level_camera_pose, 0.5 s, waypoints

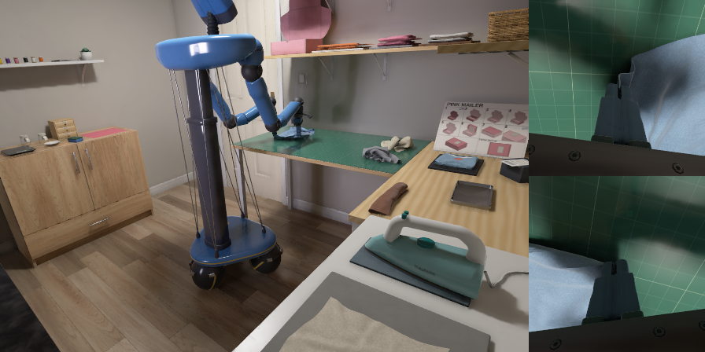R 212 522 2153, 3 100 9, -27 10 -96, 3. L 44 522 2225, 7 99 7, 71 -10 69, 2. Base. Camera 1380, -2 36 93, 100 6 0
R553631788503600509473510404003 L511631806507599507571490569002 B500500500

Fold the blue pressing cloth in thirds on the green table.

R553629788503600509473510404005 L511629806507599507571490570002
